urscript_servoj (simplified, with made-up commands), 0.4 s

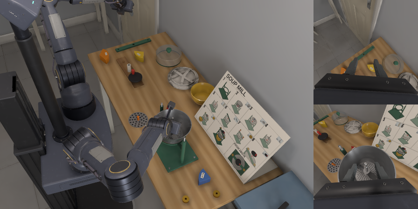R joints 60 41 72 128 103 -23 10, 443 -115 179, 45 54 -71, 77 -63 1, 54. L joints 102 23 88 96 107 -60 60, 407 584 303, 30 49 -82, 85 -53 0, 48. Torso joints 537. Base. Camera 152 -863 1225, 19 63 -76, 96 -28 0
right: servoj([1.0403, 0.7241, 1.2512, 2.2302, 1.8058, -0.3927, 0.1693])
right: rq_move(131)
left: servoj([1.7754, 0.3981, 1.5396, 1.6691, 1.8604, -1.0468, 1.0538])
left: rq_move(144)
set_torso([0.537])
set_base([0.000, 0.000, 0.0000])

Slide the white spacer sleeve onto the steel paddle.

right: servoj([1.2378, 0.7186, 1.4693, 2.2531, 1.9965, -0.5023, -0.0126])
left: servoj([1.7375, 0.3683, 1.4668, 1.8949, 1.7415, -0.9777, 1.3540])
set_torso([0.538])
